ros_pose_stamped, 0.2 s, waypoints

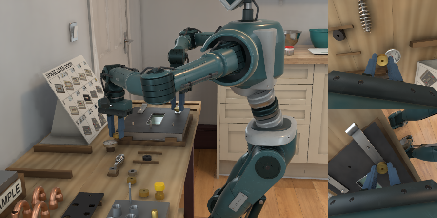R 307 -32 74, 1 0 -100, -98 19 -1, 26. L 412 315 70, 1 0 -100, 99 -14 1, 27. Base. Camera -225 1559 558, 33 -90 -28, -94 -34 -2
right_pose: {position: {x: 0.3069, y: -0.0316, z: 0.0744}, orientation: {x: -0.637, y: 0.771, z: -0.001, w: 0.003}}
right_gripper: {position: 0.0260}
left_pose: {position: {x: 0.4121, y: 0.3149, z: 0.0700}, orientation: {x: 0.756, y: 0.655, z: 0.003, w: 0.003}}
left_gripper: {position: 0.0266}
base: {forward: 0.0000, left: 0.0000, turn_left: 0.000}

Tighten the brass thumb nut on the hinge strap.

right_pose: {position: {x: 0.3063, y: -0.0315, z: 0.0737}, orientation: {x: -0.636, y: 0.771, z: -0.001, w: 0.003}}
right_gripper: {position: 0.0164}
left_pose: {position: {x: 0.4171, y: 0.2479, z: 0.0815}, orientation: {x: 0.740, y: 0.673, z: 0.003, w: 0.003}}
left_gripper: {position: 0.0166}
base: {forward: 0.0000, left: 0.0001, turn_left: 0.000}
